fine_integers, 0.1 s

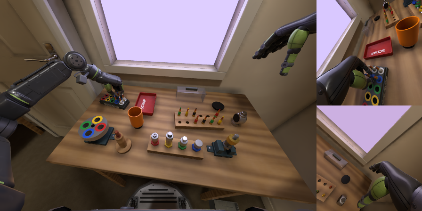R 440 -359 264, 0 0 -100, 100 0 0, 96, tips 15 -12 123, 21 106 124, 4 106 125, -13 107 122, -28 104 102. L 523 209 48, -1 -2 -100, -39 92 -2, 0, tips 15 -36 125, 16 -59 126, 6 -44 68, -10 -41 61, -21 -40 55. Camera 102 0 412, 70 0 -72, 0 -100 0
43987,-35949,26390,-22204,-22192,23,9600,1495,-1202,12307,2111,10563,12424,395,10632,12533,-1255,10667,12163,-2815,10435,10224,52281,20879,4831,6160,-30671,347,36,1476,-3626,12466,1604,-5901,12552,641,-4422,6833,-956,-4106,6090,-2128,-4033,5545

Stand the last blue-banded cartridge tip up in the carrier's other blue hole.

43988,-35937,26393,-22210,-22200,19,9600,1492,-1201,12307,2112,10562,12425,393,10631,12533,-1256,10666,12164,-2816,10434,10224,52272,20942,4729,6163,-30670,351,0,1476,-3726,12466,1605,-5801,12552,634,-4414,6812,-962,-4119,6063,-2100,-4039,5555
